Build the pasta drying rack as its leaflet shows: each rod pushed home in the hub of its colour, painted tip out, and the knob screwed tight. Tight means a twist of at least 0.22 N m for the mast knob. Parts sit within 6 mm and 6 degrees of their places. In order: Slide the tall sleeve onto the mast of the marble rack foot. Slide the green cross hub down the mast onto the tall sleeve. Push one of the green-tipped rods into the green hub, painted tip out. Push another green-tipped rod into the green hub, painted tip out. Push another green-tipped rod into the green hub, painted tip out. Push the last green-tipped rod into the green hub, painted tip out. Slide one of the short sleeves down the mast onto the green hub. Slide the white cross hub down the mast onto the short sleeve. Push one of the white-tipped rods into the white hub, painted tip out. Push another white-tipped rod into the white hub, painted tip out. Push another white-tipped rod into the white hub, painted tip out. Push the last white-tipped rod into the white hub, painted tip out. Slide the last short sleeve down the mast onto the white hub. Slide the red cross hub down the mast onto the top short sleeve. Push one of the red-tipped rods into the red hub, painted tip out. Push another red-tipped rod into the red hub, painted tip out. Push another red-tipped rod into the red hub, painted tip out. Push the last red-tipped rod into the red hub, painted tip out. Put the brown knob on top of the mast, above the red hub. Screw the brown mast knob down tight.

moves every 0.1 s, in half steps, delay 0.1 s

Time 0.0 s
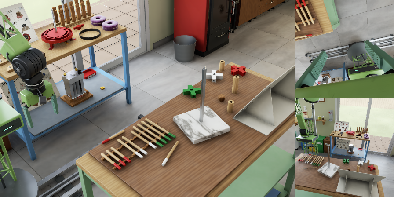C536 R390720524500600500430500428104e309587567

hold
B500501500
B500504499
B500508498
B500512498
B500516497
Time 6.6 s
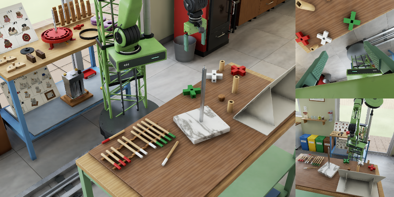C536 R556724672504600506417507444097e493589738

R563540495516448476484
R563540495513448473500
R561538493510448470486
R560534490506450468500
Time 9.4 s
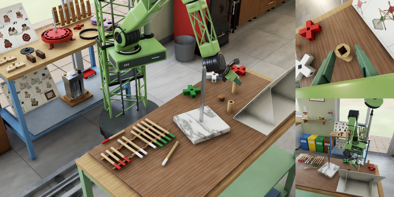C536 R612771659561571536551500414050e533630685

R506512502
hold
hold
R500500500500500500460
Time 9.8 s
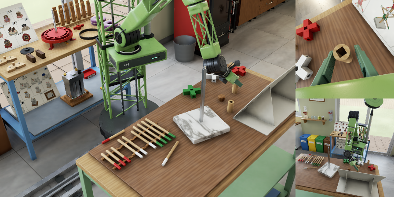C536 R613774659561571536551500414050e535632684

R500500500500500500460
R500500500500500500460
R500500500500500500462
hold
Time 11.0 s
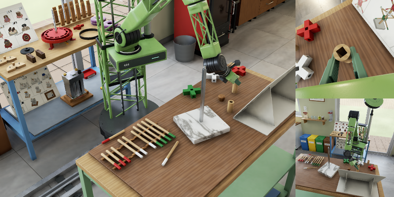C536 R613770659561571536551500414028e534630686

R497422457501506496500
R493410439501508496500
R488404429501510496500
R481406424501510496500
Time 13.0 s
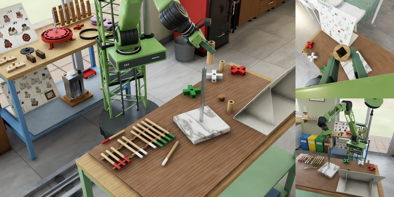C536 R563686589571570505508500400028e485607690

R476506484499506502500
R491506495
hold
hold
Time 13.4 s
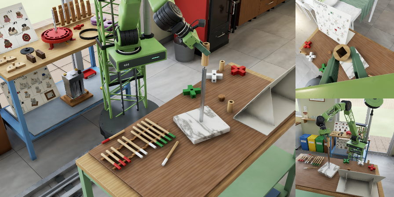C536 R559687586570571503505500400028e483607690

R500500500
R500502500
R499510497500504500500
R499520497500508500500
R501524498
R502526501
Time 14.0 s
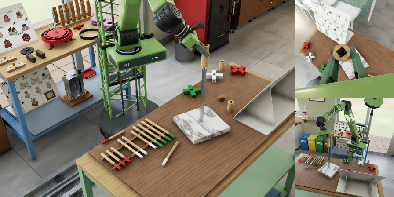C536 R559689586571571501502500400028e483607690

R501528498
R500532500
R500552500
R500574500
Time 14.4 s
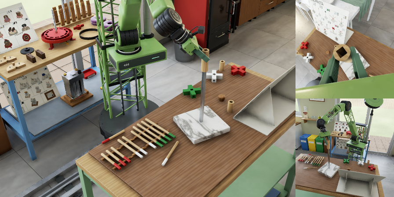C536 R559695586571571501502500400028e484608688

R500592500
R500602500
R500606500
R498608499
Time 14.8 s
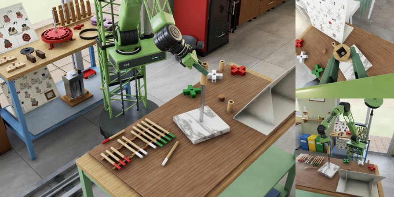C536 R560717586571571501502500400028e486615680

R498606499
R500608500
R500606500
R500604500
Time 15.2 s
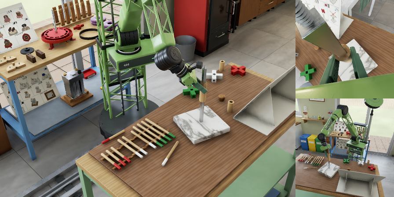C536 R559740586571571501502500400028e489623670

R500600500
R500588500
R500566500
R500544500
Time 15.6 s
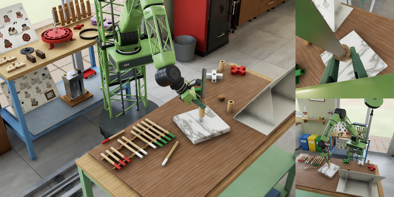C536 R560761586571571501502500400028e492632661

R497526501
R500518500
R500508500
hold
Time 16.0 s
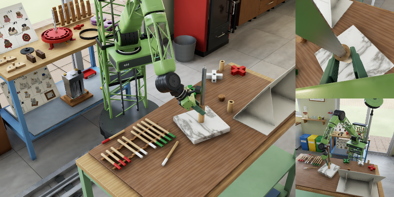C536 R559766586571571501501500400028e493635659

hold
R500500500502500501515
hold
R500500500500500500500
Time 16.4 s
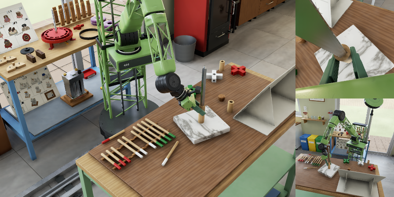C536 R559766586570571501501500400034e493635658

hold
R494496500
R481492500
R459480503500498500500
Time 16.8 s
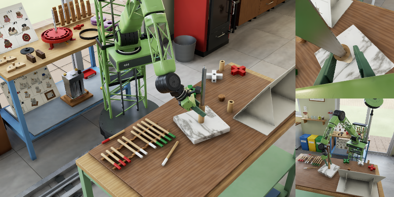C536 R559766586570571501501500400043e492635659

R437466506497494501500
R442456529494480504500
R470452566489458509500
R496462594485442514500
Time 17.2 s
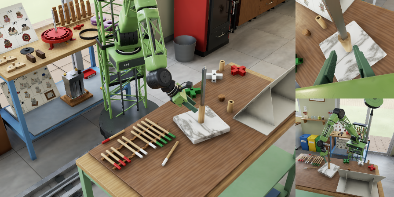C536 R548759589569572504508498400043e485629662

R510476602484436518500
R515494600485436518500
R517502596486436516500
R516512592488434517500
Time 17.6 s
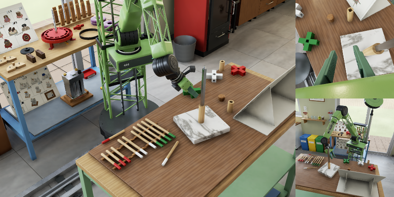C536 R549754609554581523551490414043e490621673

R513518589488432517500
R510524583489432515500
R505528580489434513500
R503538573491434514500
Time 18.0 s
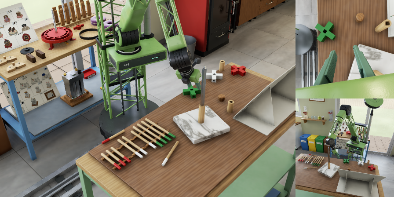C536 R551757628530588536586491450043e500618680

R503542568492434512500
R503546560494440511500
R500548551497450508500
R499542534498464506500
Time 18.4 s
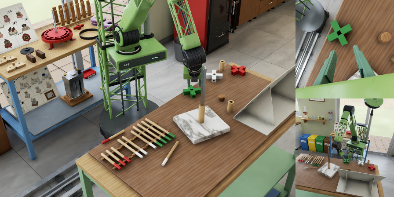C536 R552767644502592538600498500043e514621684

R499532521499480504500
R501518511499492502500
R499508502
hold
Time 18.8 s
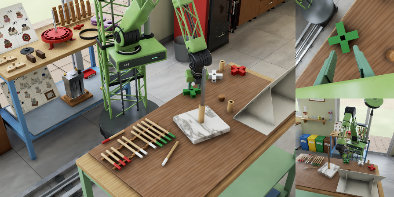C536 R552773648495593537599500514043e518622684

R500500500
hold
R499506502
R499518502
R501532504
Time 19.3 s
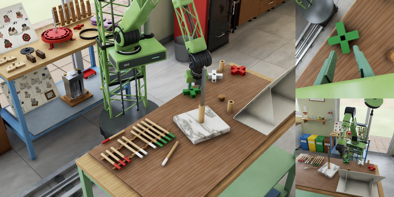C536 R551775649495593537599500514043e518623683

R500544506
R499546508
R500538506
R501526504
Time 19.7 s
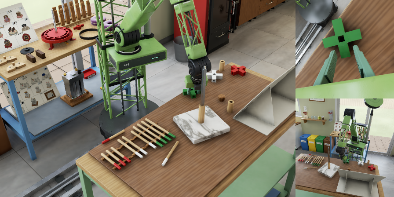C536 R551784650495593537599500514043e521628679

R501520503
R501516503
hold
hold
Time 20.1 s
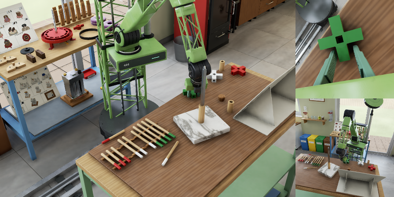C536 R552787651495593537599500514043e523630677

R500500500500498500460
R500500500500498500460
R500500500500500500460
hold
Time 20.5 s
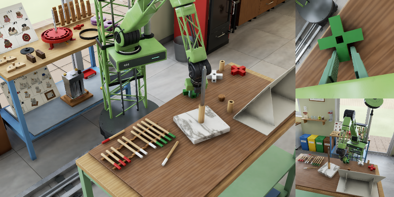C536 R552787651494593537599500514024e523630677

hold
hold
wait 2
R500484500
R501466498
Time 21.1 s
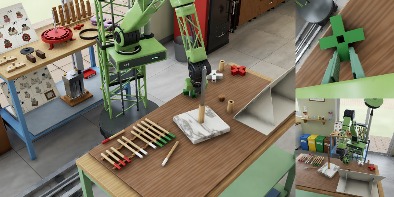C536 R552787651494593537599500514024e523630677

R503436492500502500500
R508414482500506500500
R512394470498510499500
R513390460498516499500
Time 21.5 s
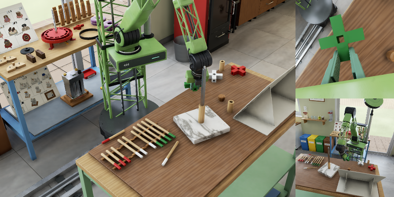C536 R553772648496593537599500511024e518623683

R512390451497522501500
R512392445497526501500
R512394439497530501500
R509396434497534501500
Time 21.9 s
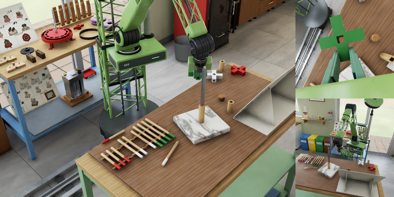C536 R556745635502594535600501491024e509613691

R507400429497536501500
R506402426498540499500
R501406422498542499500
R495408418498546499500
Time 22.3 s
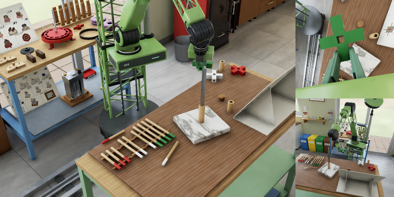C536 R556723619511594531593501463024e502611691

R492412415501550498500
R488416410501552498500
R483426404501554496500
R482436403502556494500
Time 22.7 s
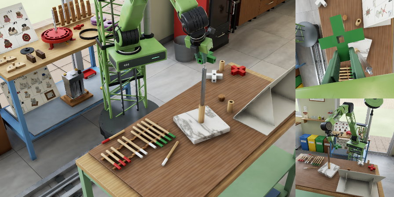C536 R554704600523594524572500431024e496612687

R477458410504554495500
R478482425504544495500
R485504449501530496500
R492514472501516498500
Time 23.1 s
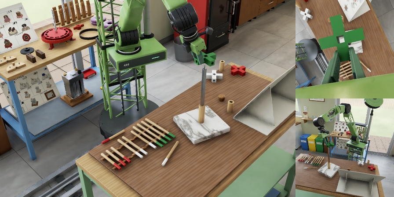C536 R549699584533593518546500411024e491616680

hold
hold
hold
R500500500
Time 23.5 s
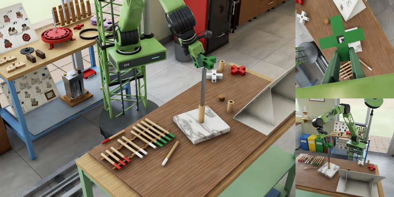C536 R549700583534593517544500410024e491616679

R500504500
R498510499
R498518499
R500524500
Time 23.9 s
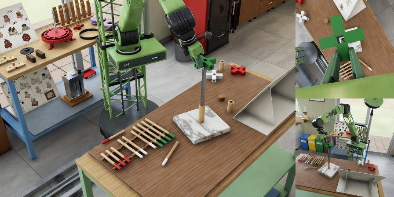C536 R549702583534593517544500410024e491617679

R500526500
R501526498
R500530500
R500548500
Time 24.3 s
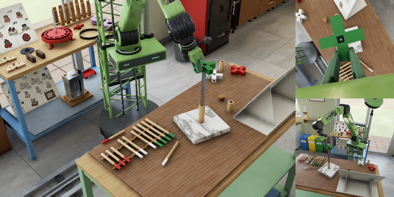C536 R549708583534593517544500410024e492618677

R500568500
R500590500
R500598500
R500604500
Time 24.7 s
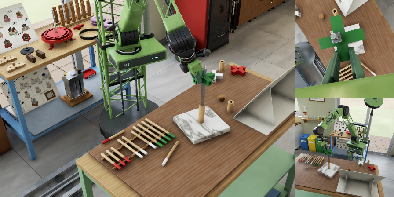C536 R549724583534593517544500410024e493620674

R500604500
R500596500
R500586500
R500564500
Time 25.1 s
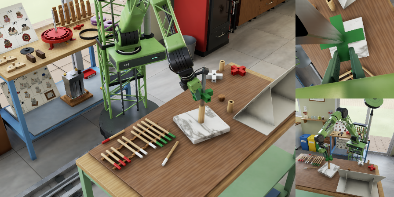C536 R549748583534593517544500410024e496629665

R498542499
R498524499
R500516500
hold
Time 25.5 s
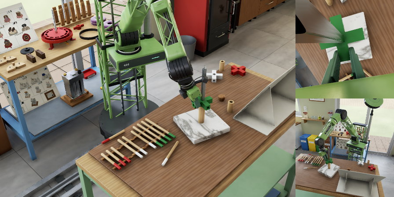C536 R549754583534593517544500410024e496631663

R500502500
hold
hold
R500500500500500500515
R500500500500500500514
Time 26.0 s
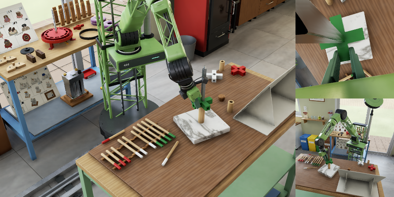C536 R549755583534593517544500410027e497631663

hold
hold
R498494499
R492480497
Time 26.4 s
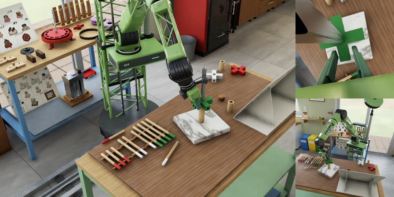C536 R549754583534593517544500410038e496631663

R480466491501504503500
R461460483504514508500
R440478478506530515494
R420512475508546521500
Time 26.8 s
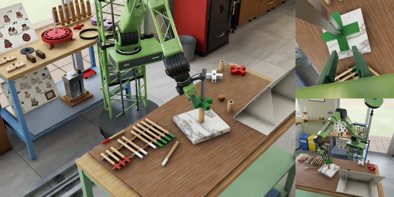C536 R543748580531594516537503407038e494629664

R411538475506558525488
R409550476506562527500
R408550480504564527494
R410556481503564524500
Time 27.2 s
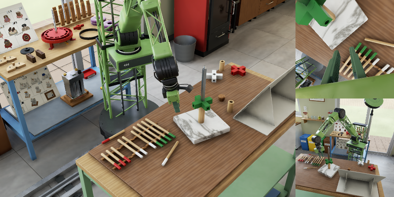C536 R521757575518598509487511402020e486630662

R410556481499564523497
R411558483497562522500
R420556486496558520500
R434554491495550515500
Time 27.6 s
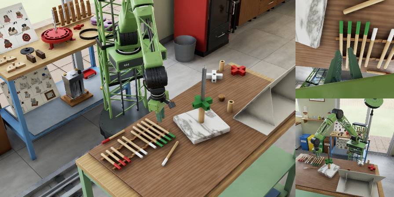C536 R504768572507600503447506415017e482632658

R453546495496536511500
R473534498498520506500
R488520498499508504500
hold
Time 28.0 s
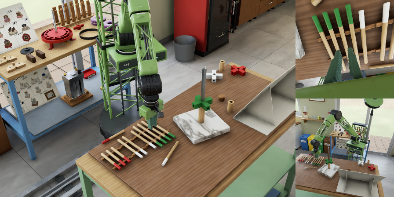C536 R495777570500600500429500430017e480636654

hold
hold
hold
R500516500
R500532500
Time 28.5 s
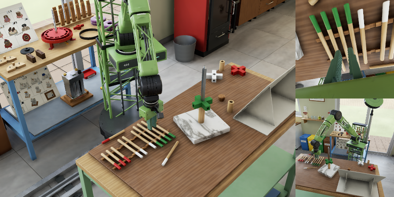C536 R495777570500600500429500430017e480636654

R500542500
R500540500
R500534500
R500526500
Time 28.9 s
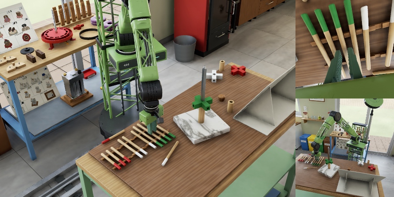C536 R495786570500600500429500430017e481641650

R500512500
hold
R500500500500500500483
hold
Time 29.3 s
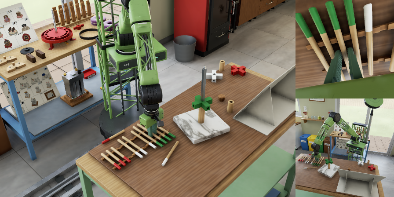C536 R495788570500600500429500430017e481642649

hold
hold
hold
hold
R500484500
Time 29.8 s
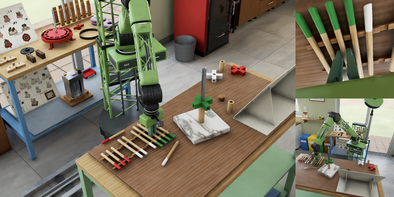C536 R495789570500600500429500430011e481642649

R505468497
R530456480500504500500
R557456460500508500500
R580458449500510500500
